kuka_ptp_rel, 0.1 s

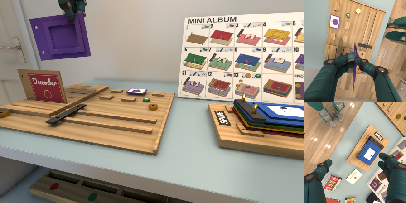R joints 104 70 -60 117 106 -87 19, 433 -129 1048, 8 21 -97, 58 78 22, 113, tips 0 -66 145, 12 64 147, -12 65 147. L joints 91 97 -50 95 113 -108 53, 425 410 1097, -5 -12 -99, -90 -43 10, 0, tips 0 6 144, 12 -7 147, -12 -7 146. Torso joints 441. Base. Head 30 21. Camera 185 46 1019, 81 47 -36, 50 -87 0

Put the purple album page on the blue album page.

R: PTP_REL {A1 -0.42, A2 -0.59, A3 0.76, A4 -0.10, A5 -0.19, A6 1.44, A7 -1.49}
L: PTP_REL {A1 0.65, A2 -2.56, A3 0.05, A4 -1.24, A5 1.44, A6 0.03, A7 5.15}
